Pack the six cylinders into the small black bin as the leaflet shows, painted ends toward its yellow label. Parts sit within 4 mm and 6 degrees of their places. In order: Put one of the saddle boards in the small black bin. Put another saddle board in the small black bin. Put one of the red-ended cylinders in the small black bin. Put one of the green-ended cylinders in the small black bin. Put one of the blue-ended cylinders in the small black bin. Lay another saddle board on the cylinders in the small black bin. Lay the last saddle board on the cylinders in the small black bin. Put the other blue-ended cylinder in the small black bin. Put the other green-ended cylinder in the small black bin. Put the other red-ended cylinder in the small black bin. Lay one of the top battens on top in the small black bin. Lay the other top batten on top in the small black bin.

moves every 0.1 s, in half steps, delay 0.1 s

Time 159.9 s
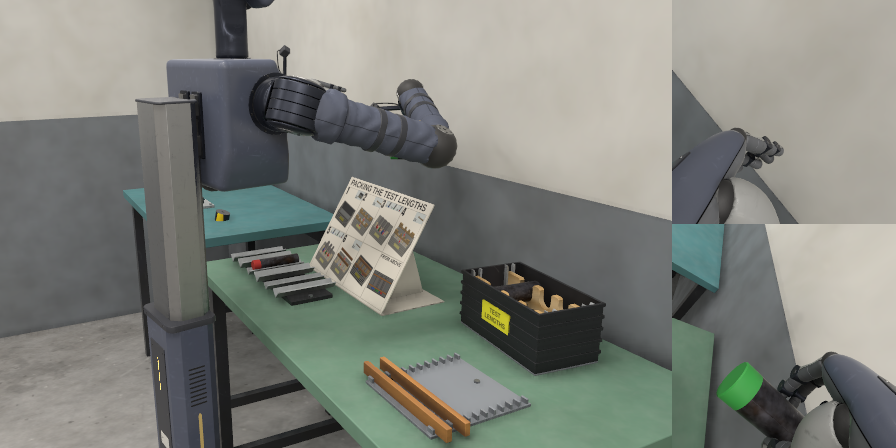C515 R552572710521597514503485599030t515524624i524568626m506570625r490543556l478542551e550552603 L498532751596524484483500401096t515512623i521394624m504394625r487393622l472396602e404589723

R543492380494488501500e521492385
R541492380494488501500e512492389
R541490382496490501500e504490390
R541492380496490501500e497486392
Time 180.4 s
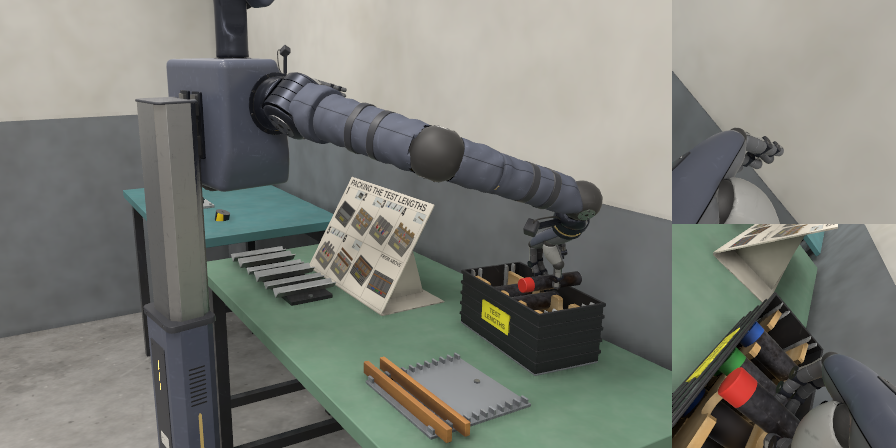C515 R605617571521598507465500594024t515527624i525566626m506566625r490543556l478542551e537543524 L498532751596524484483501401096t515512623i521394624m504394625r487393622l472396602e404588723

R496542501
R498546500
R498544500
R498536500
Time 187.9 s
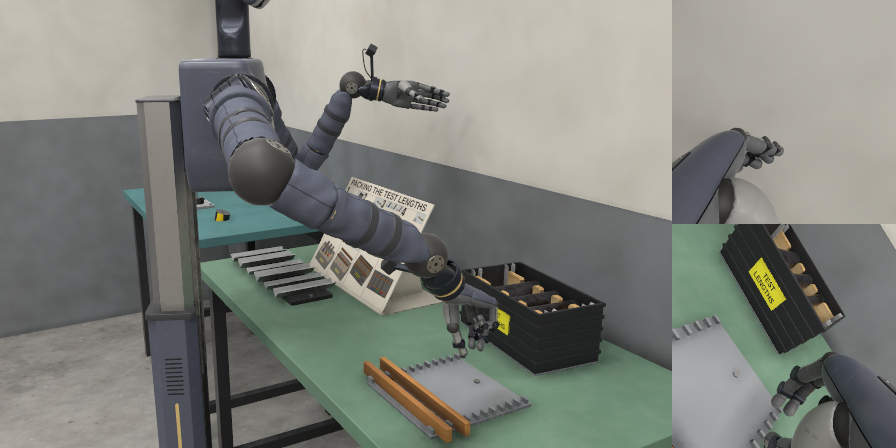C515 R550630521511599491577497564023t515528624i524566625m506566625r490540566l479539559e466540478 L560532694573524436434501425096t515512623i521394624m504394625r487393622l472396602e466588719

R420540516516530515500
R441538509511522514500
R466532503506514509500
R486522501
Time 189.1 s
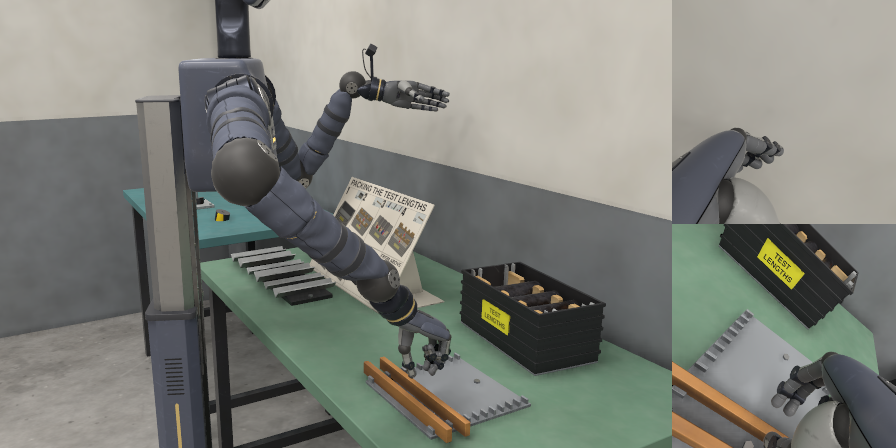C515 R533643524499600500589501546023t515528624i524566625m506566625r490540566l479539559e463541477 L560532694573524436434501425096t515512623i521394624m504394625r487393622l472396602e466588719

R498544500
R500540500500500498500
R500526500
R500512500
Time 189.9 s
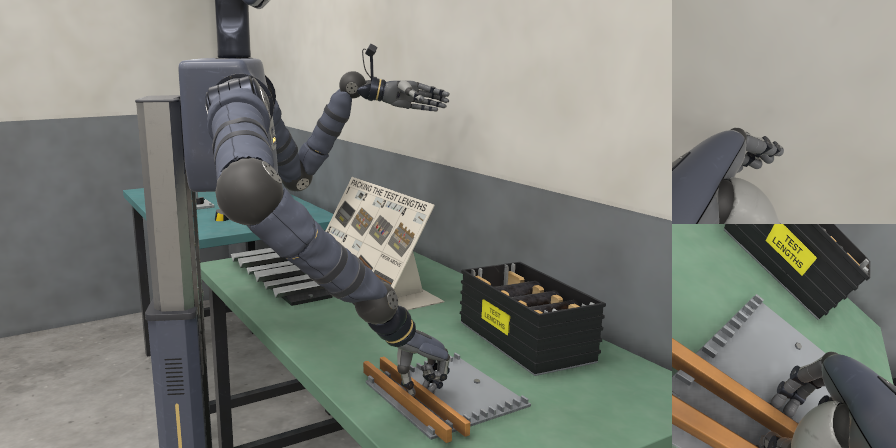C515 R533652523500600500589500546021t515529624i524566625m506565625r490540566l479539559e464549479 L560532694573524436434501425096t515512623i521394624m504394625r487393622l472396602e466588719

Rt500504500i500496500
Rt500503500i500496500m500496500
Rt500503500i500496500m500496500
Rt500503500i500495500m500496500
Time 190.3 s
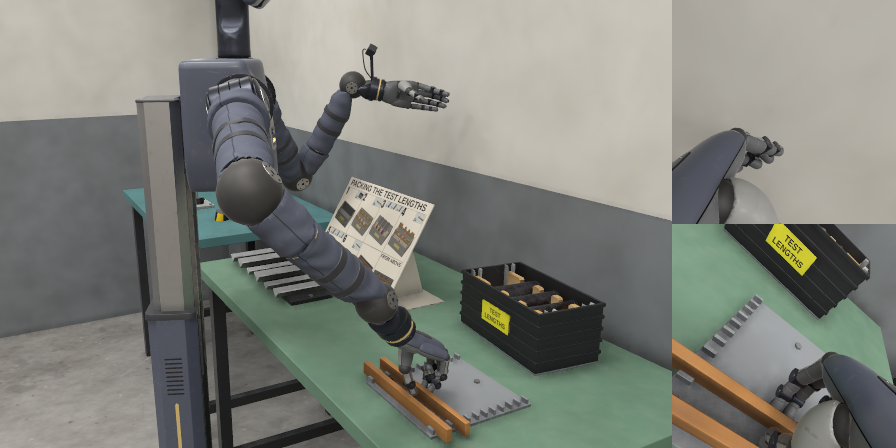C515 R533652523500600500589500546013t515533624i524561625m506561625r490540566l479539559e464549479 L560532694573524436434501425096t515512623i521394624m504394625r487393622l472396602e466588719

Rt500503500i500495500m500496500
Rt499500500i500499500m501500500
Rt500504499i499498499m500499499r500500499l500500499
Rt501509497i499497498m500497498r500500497l501500497
Rt501511496i499495498m499495498
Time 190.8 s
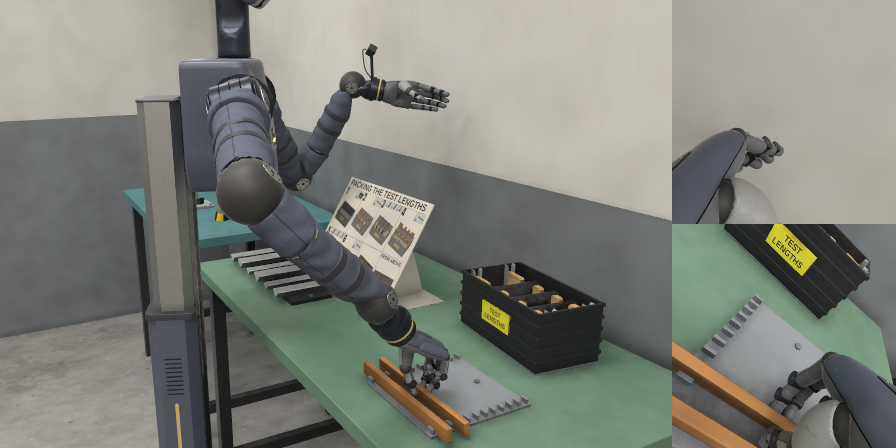C515 R533651524500600500589500546010t515534624i524559626m506559625r490540565l478539559e464549479 L560532694573524436434501425096t515512623i521394624m504394625r487393622l472396602e466588719

Rr500500497
Rt501509497i499494498m500494498r500500497l501500497
hold
Rr500500497
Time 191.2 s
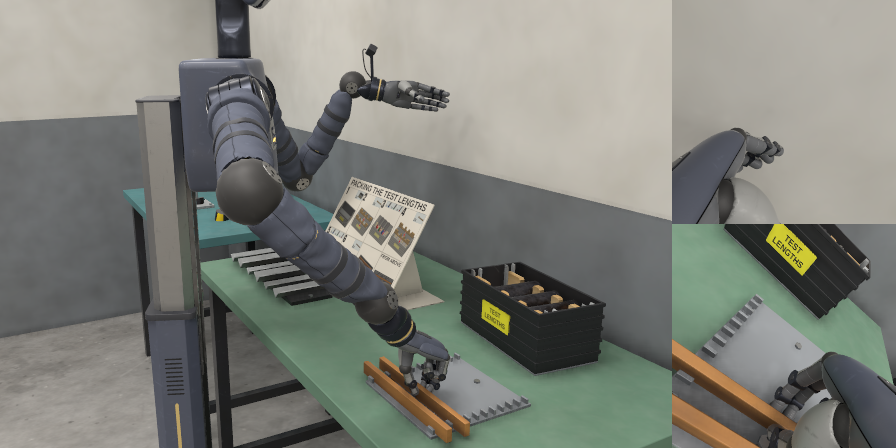C515 R533652523500600500589500546008t515536623i524559625m506559625r490540562l479539555e464549479 L560532694573524436434501425096t515512623i521394624m504394625r487393622l472396602e466588719

R498498500r500501497l500500498
R498488500
R500474500
R507448505r500501498l500501499
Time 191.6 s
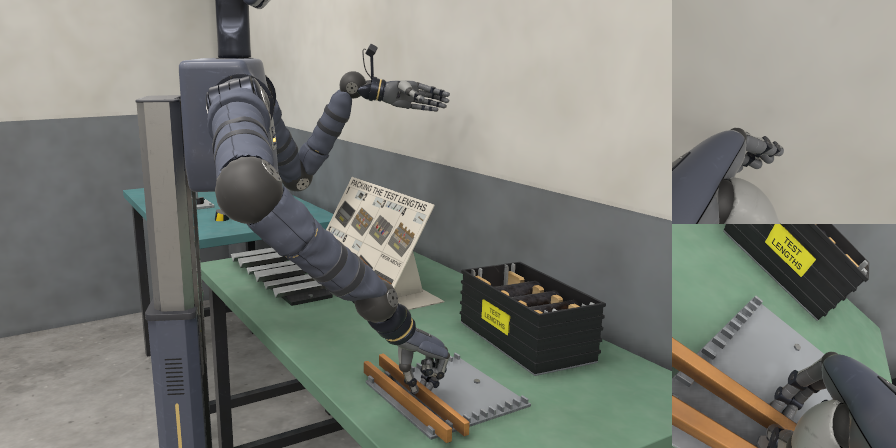C515 R533650524500600500589500546008t516536624i524558625m507559625r490541559l479539553e464548479 L560532694573524436434501425096t515512623i521394624m504394625r487393622l472396602e466588719

R516426515
R536412531498502500500
R554406548498504500500r500501499l500501499
R569408561
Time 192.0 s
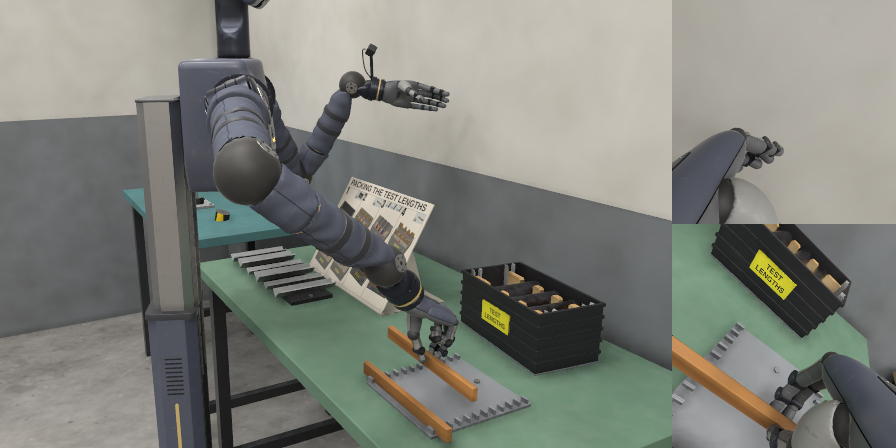C515 R538634528500600499589500545008t516536624i524558625m507558625r490541557l479540552e464541477 L560532693573524436434501425096t515512623i521394624m504394625r487393622l472396602e466588719

R576414567500504500500
R582426572498504498500r499501499l500501499
R584438575498504498500
R589458579498504498500
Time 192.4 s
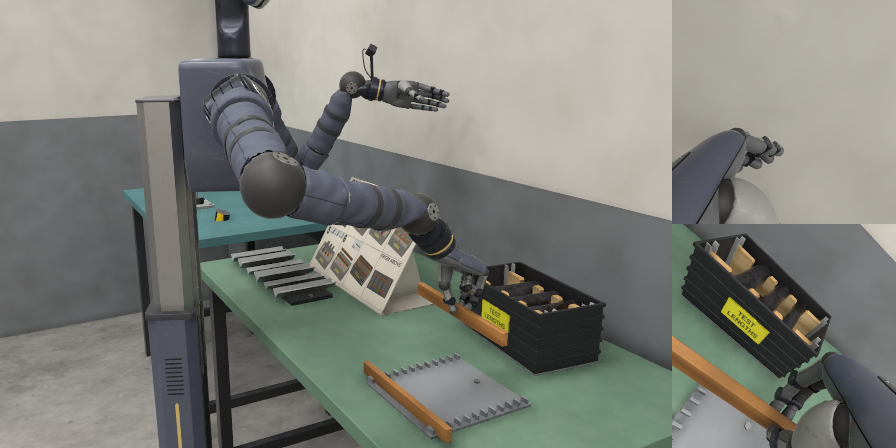C515 R555617543501600498590500543008t516536624i524558625m507558625r490542556l478541551e472547480 L560532694573524436434501425096t515512623i521394624m504394625r487393622l472396602e466588719

R594478582498504498500
R594496584498504498500
R594502584500506498500
R592504582500506498500
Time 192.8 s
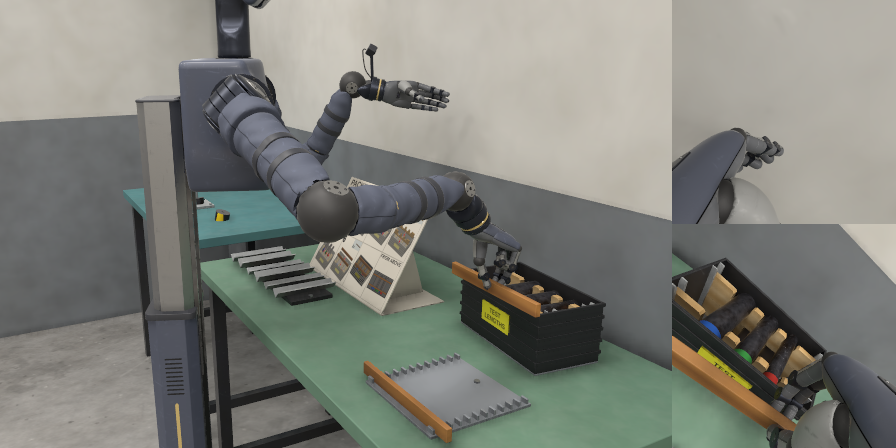C515 R577613562501600497592501539008t516536624i524558625m507558625r490543556l478542551e496562499 L560532694573524436434501425096t515512623i521394624m504394625r487393622l472396602e466588719

R592504580497504497500e582520592
R592506580497504497500e579508599
R592506580497504497500
R584506575497504497500
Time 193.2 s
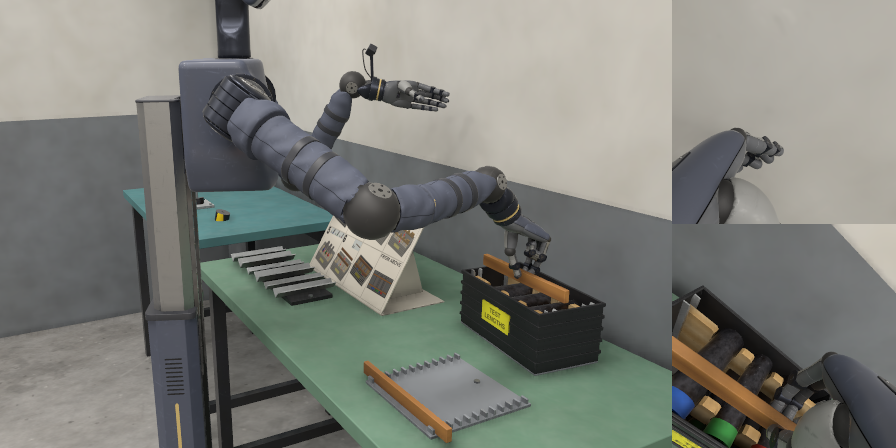C515 R597614580501600495593501537008t516536624i524558625m507558625r490543556l478542551e513565521 L560532694573524436434501425096t515512623i521394624m504394625r487393622l472396602e466588719

R574504564497504497500
R553504544
R530504524500502498500
R512506508
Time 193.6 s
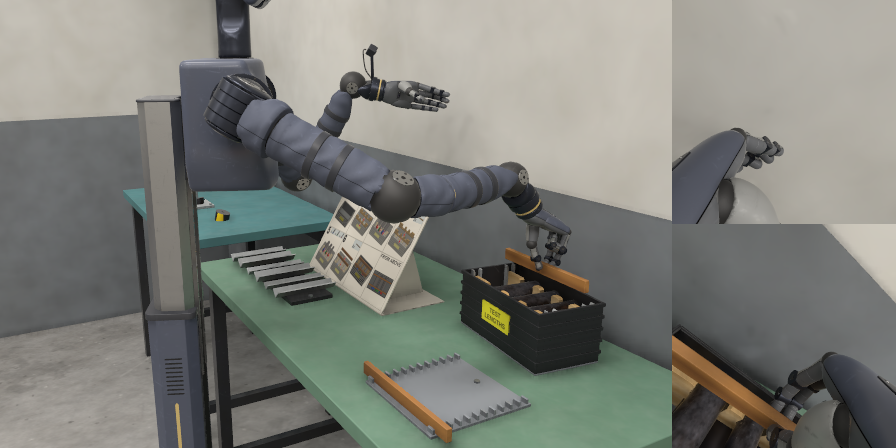C515 R609615591501600494594501535008t516536624i524558625m507558625r490543556l478542551e521563537 L560532694573524436434500425096t515512623i521394624m504394625r487393622l472396602e466588719

R504502499
hold
hold
hold
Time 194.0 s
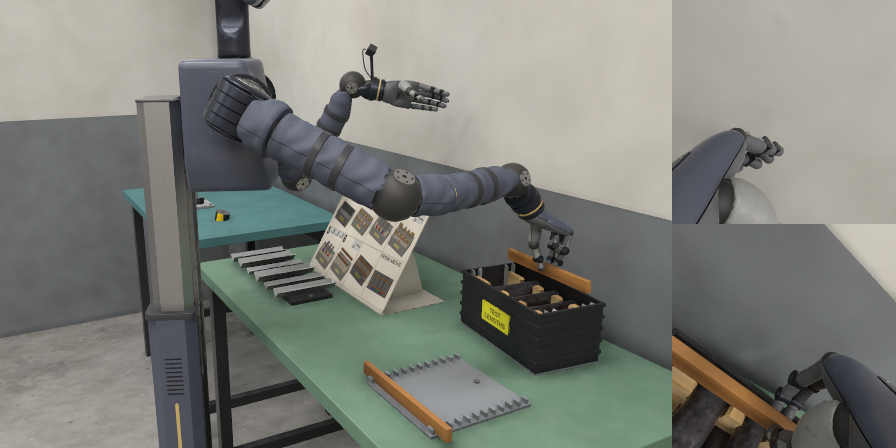C515 R610615591502600494594500534008t516536624i524558625m507558625r490543556l478542551e521563537 L560532694573524436434501425096t515512623i521394624m504394625r487393622l472396602e466588719

R502502502500500498500
R502504502497498497500
R502504502
R502504502498498498500
R502508500498498498500
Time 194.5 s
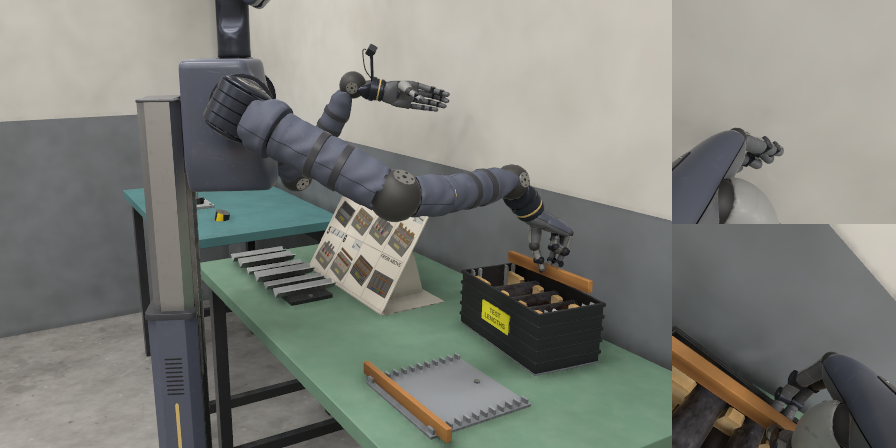C515 R610616591504600492594499535008t516536624i524558625m507558625r490543556l478542551e521564538 L560532694573524436434501425096t515512623i521394624m504394625r487393622l472396602e466588719

R502510500m499494497
R500512500
R498512502
R497510505
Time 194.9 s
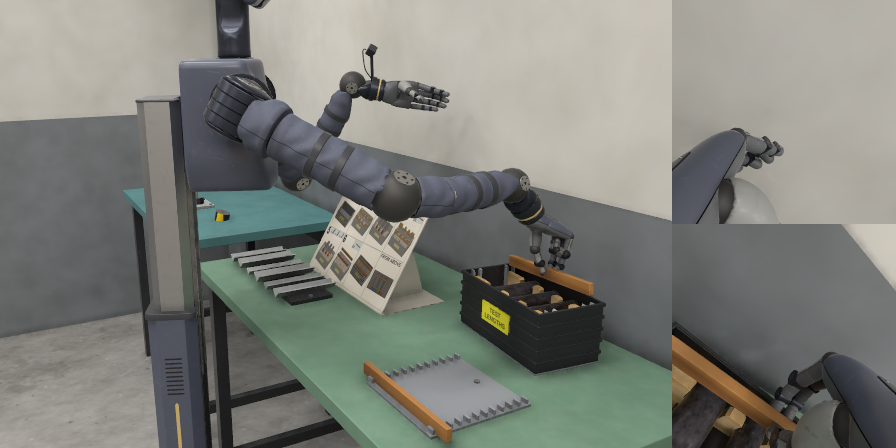C515 R611618591504600491593499536008t516536624i524558625m506558625r490543556l478542551e521564539 L560532694573524436434501425096t515512623i521394624m504394625r487393622l472396602e466588719

R496508509
R497508507502500502500
R500508500504500501500
R500508500506500501500
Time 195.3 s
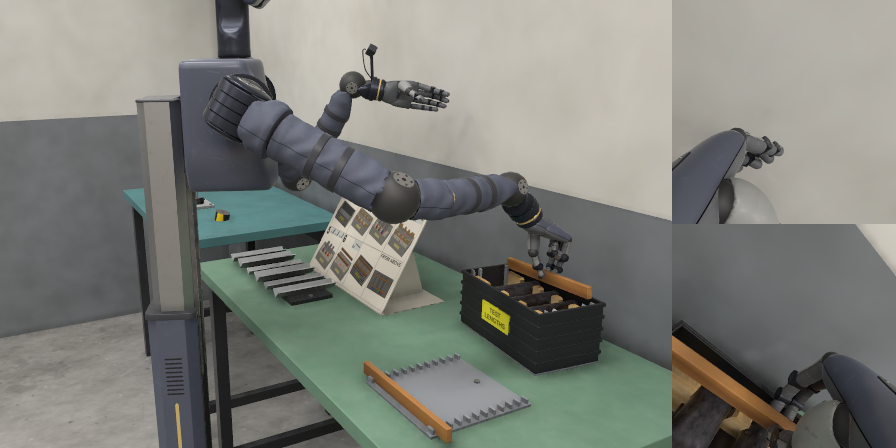C515 R610620592504600493593499536008t515535624i524558625m506558625r490543556l478542551e521565540 L560532694573524436434501425096t515512623i521394624m504394625r487393622l472396602e466588719

R500506498507500503500
R500506498507500503500
R500508498504500501500
R500514498502500502500
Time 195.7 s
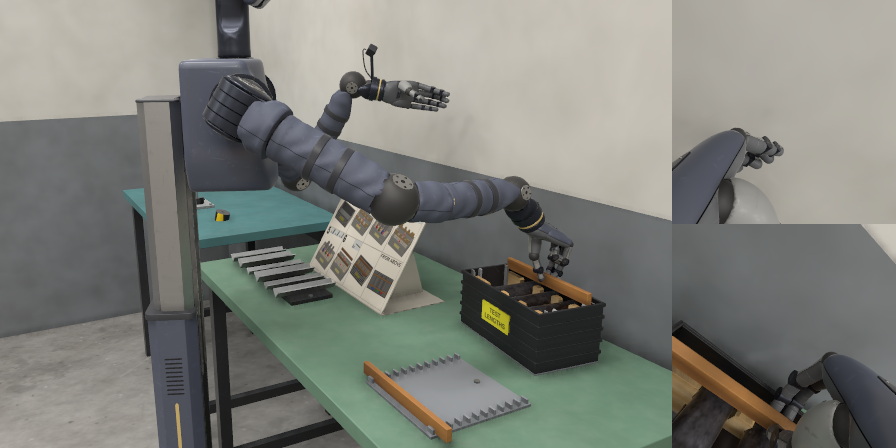C515 R610621592502600497593499536008t515535624i524558625m506558625r490543556l478542551e520566539 L560532693573524436434501425096t515512623i521394624m504394625r487393622l472396602e466588719

R501516496
R501512496
hold
hold
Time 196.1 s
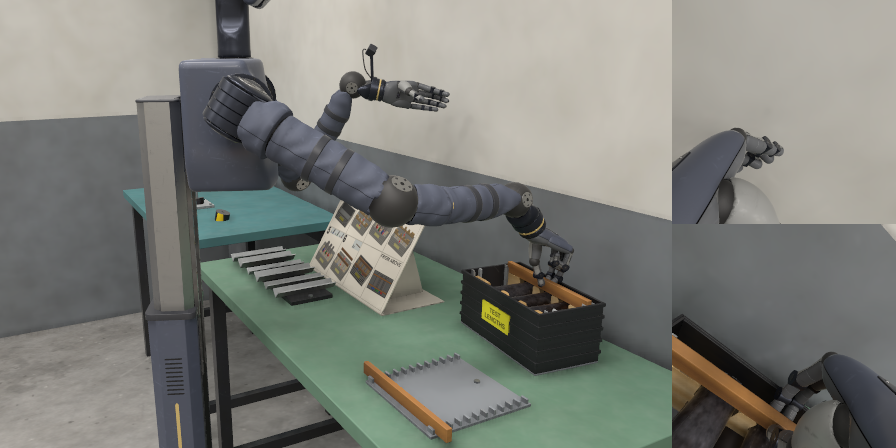C515 R611624591502600498593499536008t516535624i524558625m506558625r490543556l478542551e520567540 L560532694573524436434501425096t515512623i521394624m504394625r487393622l472396602e466588719

R500500500t501507498i499496499m500496498
R500498500t500502500i500499500m500499500
Rt500499500i500501500m500501500
Rt500498500i500502500m500502500
Rt500497500i500503500m500503500
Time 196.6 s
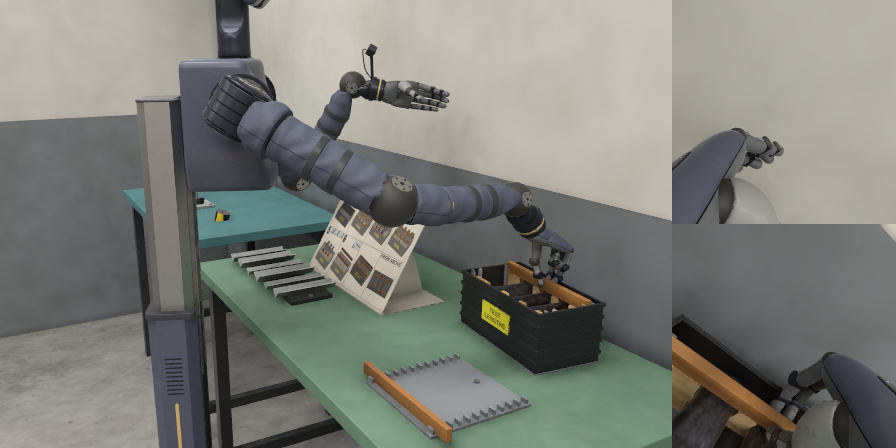C515 R611624591502600498593499536009t515534624i524559625m506559625r490543556l478542551e520567540 L560532694573524436434501425096t515512623i521394624m504394625r487393622l472396602e466588719

Rt500497500i500503500m500503500
Rt500498500i500503500m500503500r500499502l500499501
Rt500498500m500503500r500499504l500499504
R500498500i500502500l501498506
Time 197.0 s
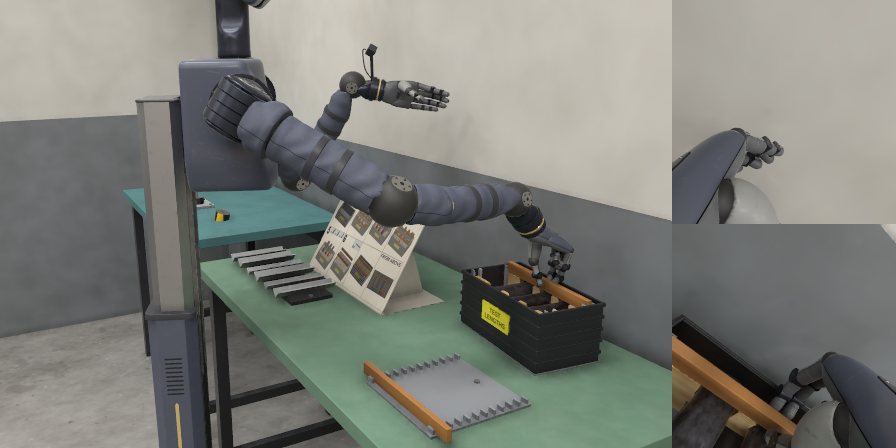C515 R610624591502600498593499536016t515531624i524562625m506562625r490542556l478542551e520567540 L560532694573524436434501425096t515512623i521394624m504394625r487393622l472396602e466588719

R500486500r500499506l501499504
R498470498t500497500i500502500m500502500
R487452489500500492500r500499505l500500502
R470444476500498484500
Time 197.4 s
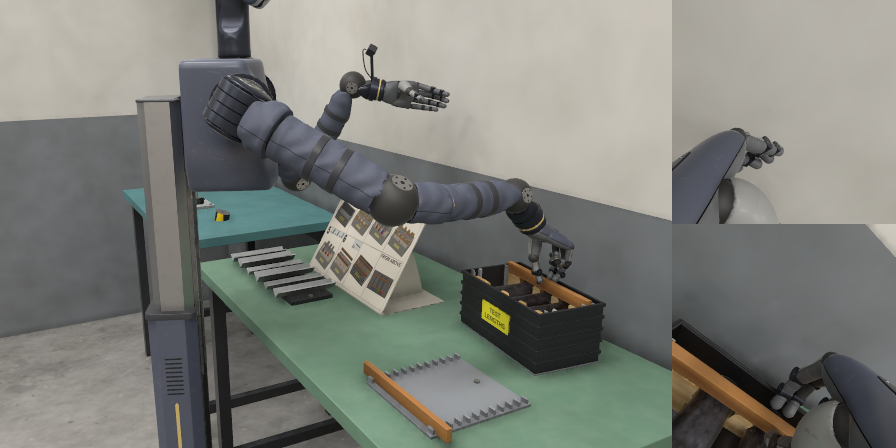C515 R610620591502600498593499536021t515529624i524565625m506565625r490541563l478540556e520566536 L560532694573524436434501425096t515512623i521394624m504394625r487393622l472396602e466588719

R443458455501498475500e450510396
R420476436501498469500r500500501l501500502
R403492423500496465500
R396500421498496466500
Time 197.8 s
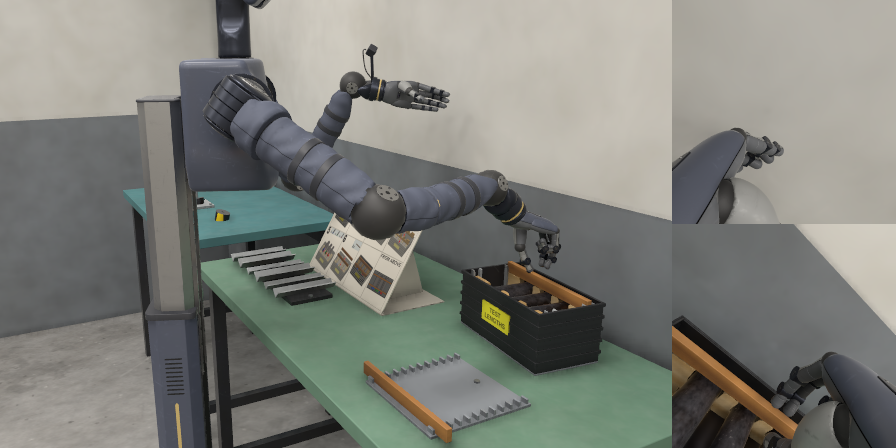C515 R598612580523597498591480537023t515528624i524565625m506566625r490540566l478540558e504569512 L560532694573524436434501425096t515512623i521394624m504394625r487393622l472396602e466588719

R394504421499496469500l500499501
R396504421499496478500
R398502418500496490500
R400502418500496498500e408430420
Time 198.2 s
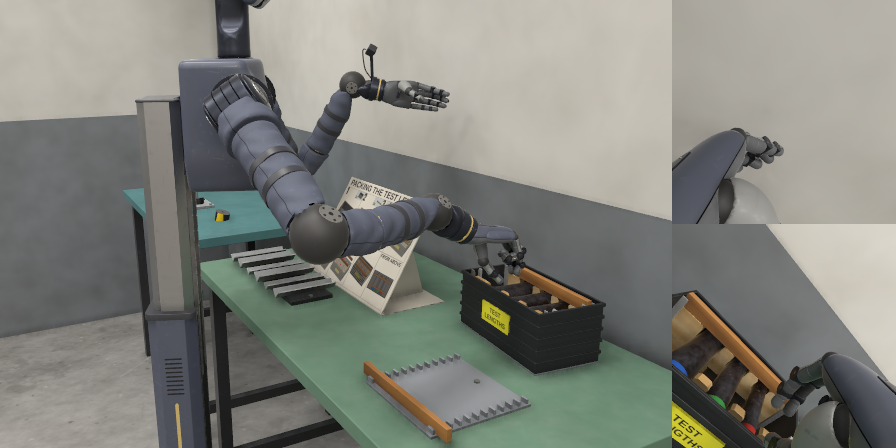C515 R576612563542591498583462540023t515528624i524565625m506566625r490540566l478539560e480567491 L560532694573524436433501425096t515512623i521394624m504394625r487393622l472396602e466588719

R402502417498496502500
R401504415499496504500
R404510417499496513500
R404520419499496523500
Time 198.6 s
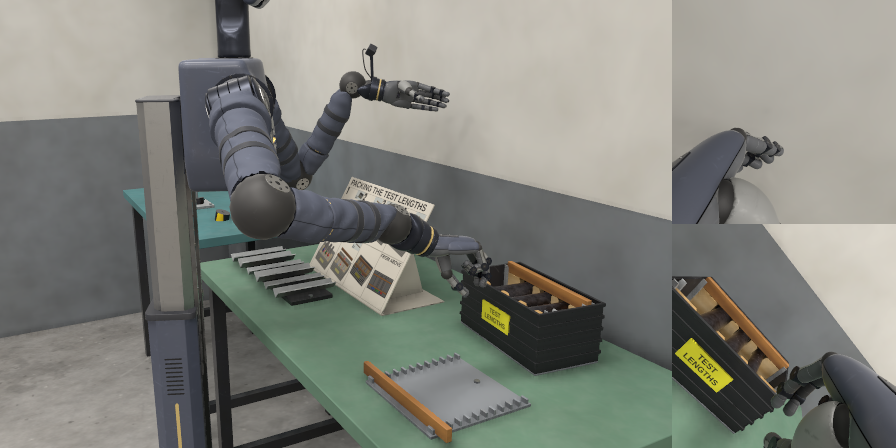C515 R555612545541591499583463543023t515528624i524565625m506566625r490540566l478539560e463545478 L560532693573524436434501425096t515512623i521394624m504394625r487393622l472396602e466588719

R408538420501496533500
R413558421500496539500
R420576424500498539500
R428584432500498535500
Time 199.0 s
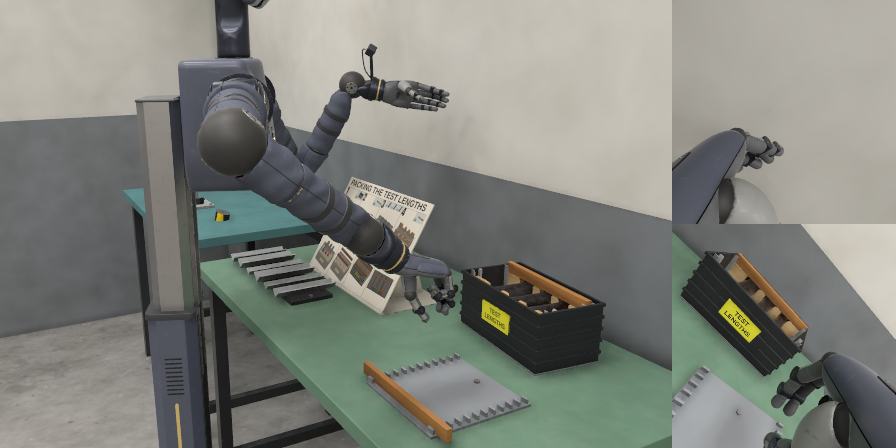C515 R537619531522598500587480545023t515528624i524565625m506566625r490540566l478539560e459529475 L560532694573524436434501425096t515512623i521394624m504394625r487393622l472396602e466588719

R448584450500498529500
R467576471500498520500
R483554487
R495532497
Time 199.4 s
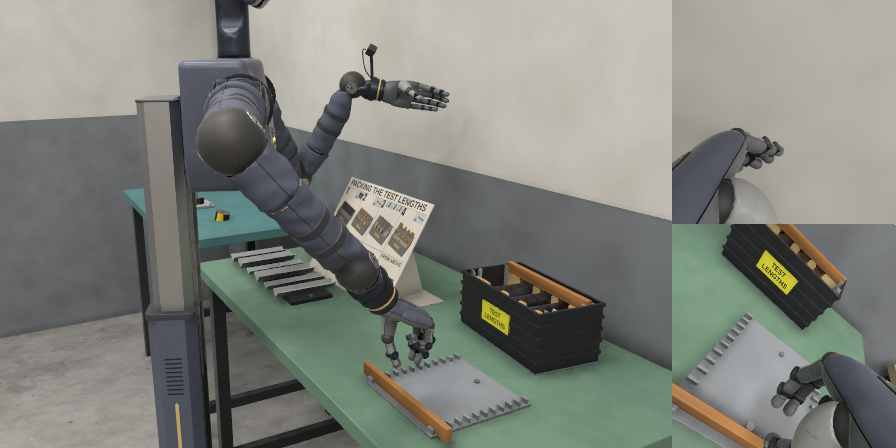C515 R525637520501600500589499546023t515528624i524565625m506566625r490540566l478539560e459531476 L560532693573524436434501425096t515512623i521394624m504394625r487393622l472396602e466588719

R498514500
R500504500
R500500500
hold
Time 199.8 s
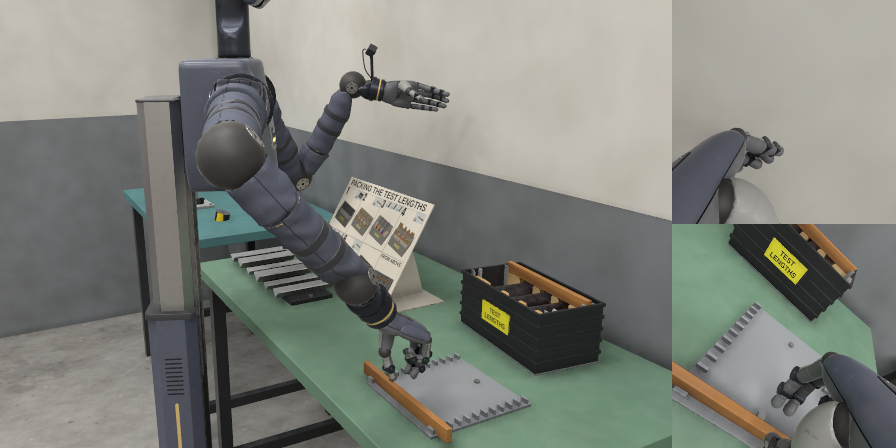C515 R524641519500600500589500546023t515528624i524565625m506566625r490540566l478539560e459535476 L560532694573524436434501425096t515512623i521394624m504394625r487393622l472396602e466588719

R500502500
R502508500500500502500
R504518499
R504534499
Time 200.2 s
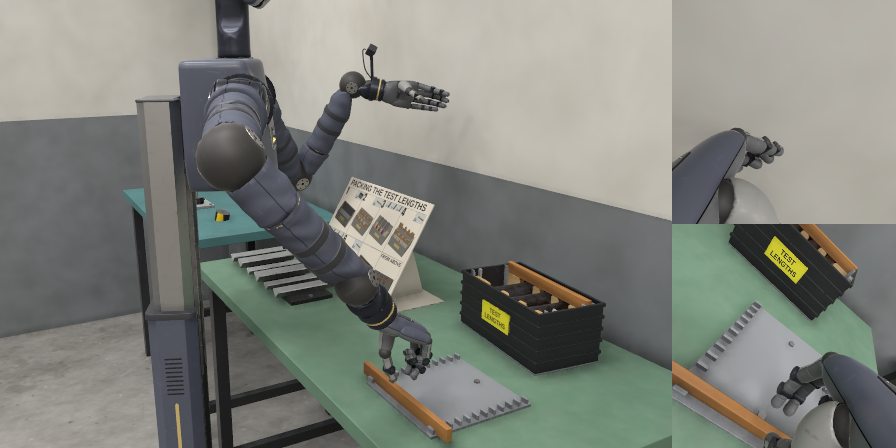C515 R524642519500600500589500546023t515528624i524565625m506566625r490540566l478539560e459536476 L560532694573524436434501425096t515512623i521394624m504394625r487393622l472396602e466588719

R500544500
R500540500
R500526500
R500512500
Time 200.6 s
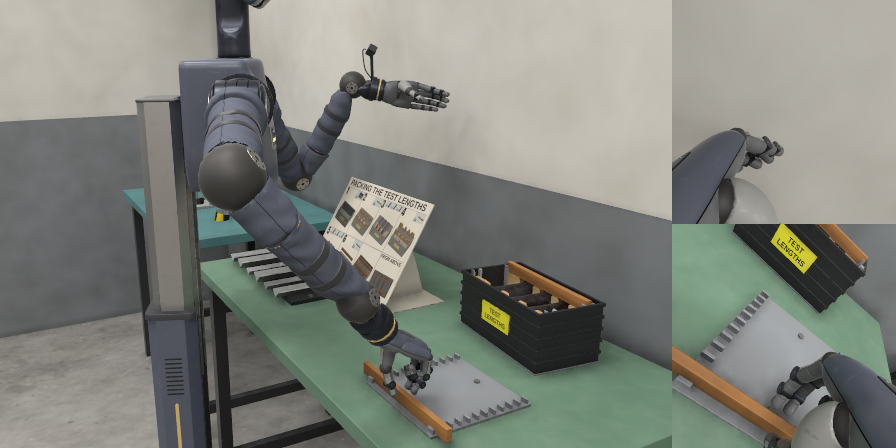C515 R525650519499600500589501546023t515528624i524565625m506566625r490540566l478539560e459544477 L560532694573524436434501425096t515512623i521394624m504394625r487393622l472396602e466588719

hold
hold
Rt500503500i500496500m500496500
Ri500495500m500495500
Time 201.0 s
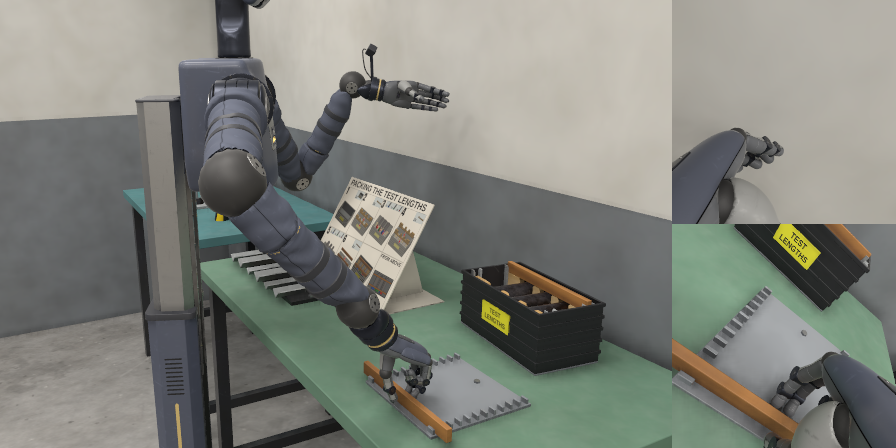C515 R525652519499600500589500546023t515528624i524565625m506566625r490540566l478539560e459545477 L560532694573524436434501425096t515512623i521394624m504394625r487393622l472396602e466588719

Rt500504500i500495500
Rt500503500i500495500m500495500
Rt500503500i500495500m500495500
Rt500503501i500495500m500495500
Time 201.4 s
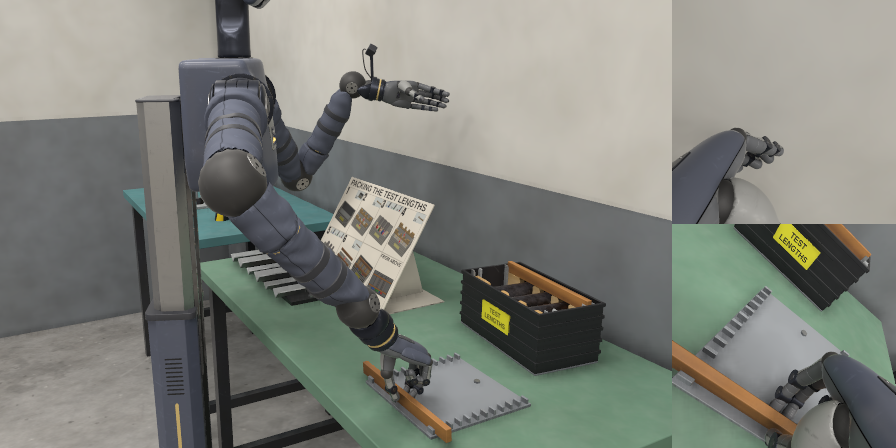C515 R525652519499600500589500546012t515532624i524559626m506560625r490540566l478539560e459545477 L560532694573524436434501425096t515512623i521394624m504394625r487393622l472396602e466588719

Rt500503501i500499500m500499500
Rt500501499i499498499m500499499
Rt500505497i499496498m500497498r500500499l501501499
Rt501509496i499493497m500494497r500500497l501500497
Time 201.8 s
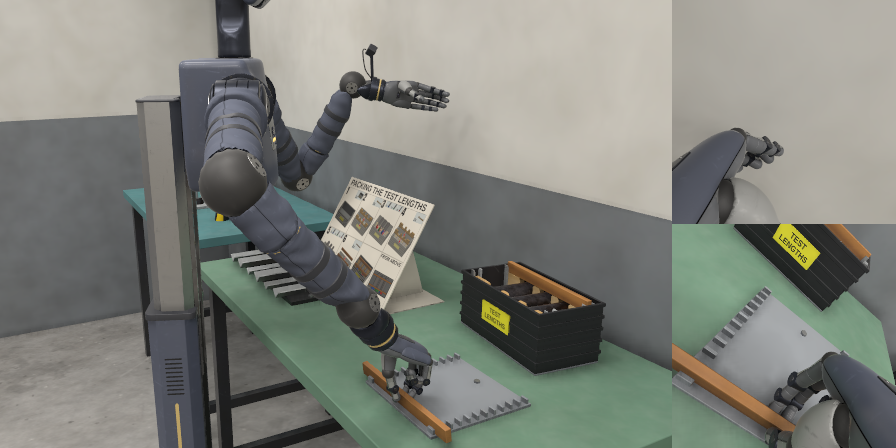C515 R525652519499600500589500546010t515533624i524558626m506558625r490540566l478539560e459545477 L560532694573524436434501425096t515512623i521394624m504394625r487393622l472396602e466588719

Rt501510497l501501497
Ri499494498r500500497
Rm499495498r500500497l501501497
hold
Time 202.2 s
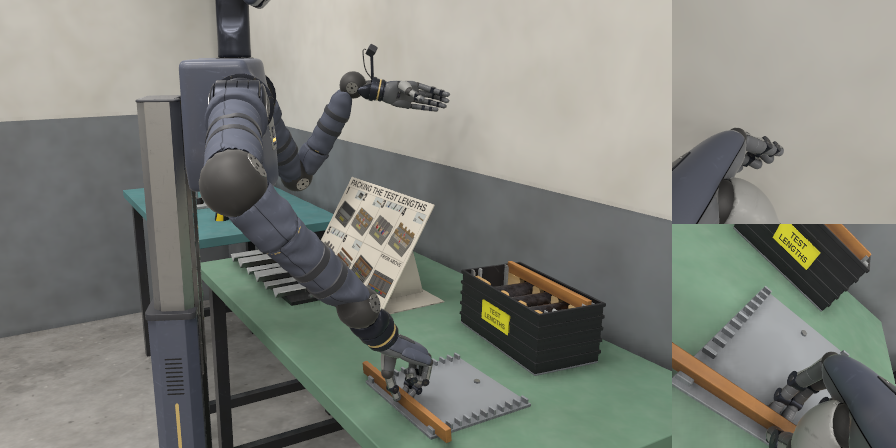C515 R525652519499600500589500546008t515534624i524557625m507557625r490540563l479540557e459545477 L560532694573524436434501425096t515512623i521394624m504394625r487393622l472396602e466588719

Rr500500497l500500498
R500498500r500501497l500500498
R500488500
R500472500r500501497l500501498
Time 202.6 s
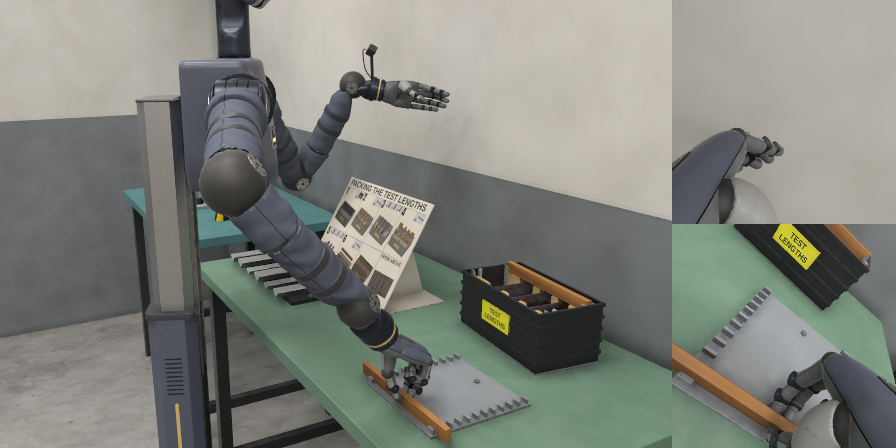C515 R525651519499600500589501546008t515534624i524557625m506557625r490541559l479540554e459545477 L560532694573524436434501425096t515512623i521394624m504394625r487393622l472396602e466588719

R505448505
R514426517500502500500
R534410535r500501499l500501499
R553404552498504498500
